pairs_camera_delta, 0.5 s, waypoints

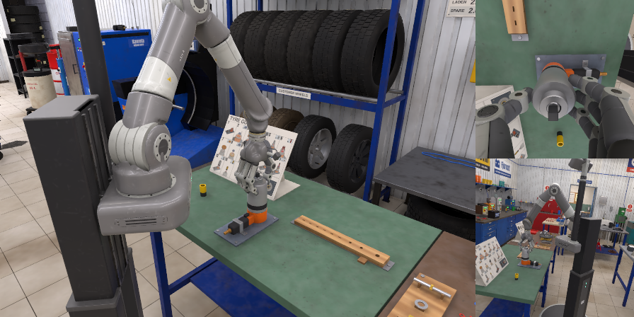R 70 93 1250, 1 92 40, -76 27 -59, 69, tips 0 -49 175, 30 32 178, 0 44 178, -30 32 178. Base. Camera 752, -2 -91 -40

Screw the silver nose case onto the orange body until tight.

position x=+0 y=+0 z=-1 rotation rx=+0.0 ry=-0.4 rz=-0.2 grip=+17 thumb thumb_x=+0 thumb_y=-10 thumb_z=+0 index index_x=+0 index_y=+16 index_z=+0 middle middle_x=+0 middle_y=+9 middle_z=+0 ring ring_x=+0 ring_y=+16 ring_z=+0 | base forward=+1 left=+0 turn_left=+0.0
